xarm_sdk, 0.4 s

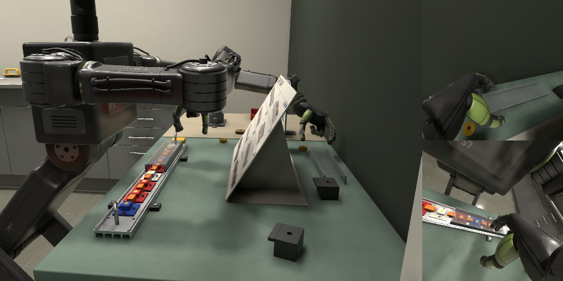R 279 93 124, 1 0 -100, -94 34 -1, 71, tips 15 4 124, 24 90 126, 7 90 125, -10 40 66, -21 39 59. L 666 235 65, -5 -65 -75, -100 1 6, 72, tips 15 -4 124, 23 -90 126, 6 -90 125, -10 -40 66, -22 -39 60. Base. Camera 457 -873 368, -12 95 -28, 99 12 0
right.set_servo_cartesian([279.1, 92.8, 124.1, -179.6, -0.1, -109.9])
right.set_gripper_position(626)
right.move_thumb(15.1, 4.1, 124.1)
right.move_index(24.2, 89.7, 125.6)
right.move_middle(6.9, 89.8, 125.4)
right.move_ring(-9.8, 40.1, 65.8)
right.move_little(-21.4, 39.3, 59.4)
left.set_servo_cartesian([666.1, 235.4, 65.0, 175.5, -40.8, -87.5])
left.set_gripper_position(635)
left.move_thumb(14.5, -3.5, 124.2)
left.move_index(23.3, -89.9, 125.9)
left.move_middle(6.5, -90.5, 125.4)
left.move_ring(-9.6, -39.9, 65.8)
left.move_little(-21.5, -38.9, 59.7)
base.move(0.0, 0.0, 0.0)

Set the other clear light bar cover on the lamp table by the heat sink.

right.set_servo_cartesian([279.0, 92.8, 124.2, -179.6, -0.1, -110.0])
right.set_gripper_position(625)
right.move_thumb(15.0, 4.4, 124.1)
right.move_index(24.3, 89.9, 125.5)
right.move_middle(6.8, 90.6, 125.3)
right.move_ring(-9.9, 40.3, 65.7)
right.move_little(-21.0, 39.2, 59.4)
left.set_servo_cartesian([666.6, 233.7, 65.2, 175.5, -40.8, -87.5])
left.move_thumb(14.6, -3.6, 124.3)
left.move_index(23.3, -90.0, 125.9)
left.move_middle(6.4, -90.6, 125.4)
left.move_little(-21.4, -38.9, 59.7)
base.move(-0.1, -0.2, 0.0)
